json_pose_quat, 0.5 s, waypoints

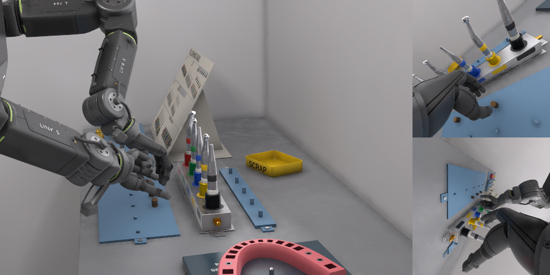R 423 -242 118, 85 15 -50, -18 98 0, 81, tips 12 -10 103, 20 89 104, 5 90 105, -8 34 55, -18 32 50. L 430 -22 59, 0 0 -100, -97 -26 0, 30, tips 13 -18 104, 18 -60 105, 3 -60 105, -11 -61 102, -23 -63 91. Base. Camera 329 -1433 514, 15 96 -25, 99 -16 -3
{"right": {"position": [0.423, -0.242, 0.118], "rotation": [0.496, -0.076, 0.864, 0.045], "gripper": 0.081, "thumb": [0.012, -0.010, 0.103], "index": [0.020, 0.089, 0.104], "middle": [0.005, 0.090, 0.105], "ring": [-0.008, 0.034, 0.055], "little": [-0.018, 0.032, 0.050]}, "left": {"position": [0.430, -0.022, 0.059], "rotation": [0.000, 0.794, -0.608, -0.001], "gripper": 0.030, "thumb": [0.013, -0.018, 0.104], "index": [0.018, -0.060, 0.105], "middle": [0.003, -0.060, 0.105], "ring": [-0.011, -0.061, 0.102], "little": [-0.023, -0.063, 0.091]}, "base": [0.000, 0.000, 0.000]}

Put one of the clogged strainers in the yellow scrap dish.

{"right": {"index": [0.020, 0.090, 0.104], "middle": [0.005, 0.089, 0.105], "little": [-0.018, 0.033, 0.050]}, "left": {"position": [0.431, -0.010, 0.059], "rotation": [0.000, 0.803, -0.596, -0.002], "middle": [0.003, -0.061, 0.105], "ring": [-0.011, -0.062, 0.102], "little": [-0.023, -0.062, 0.091]}, "base": [0.000, 0.000, -0.024]}
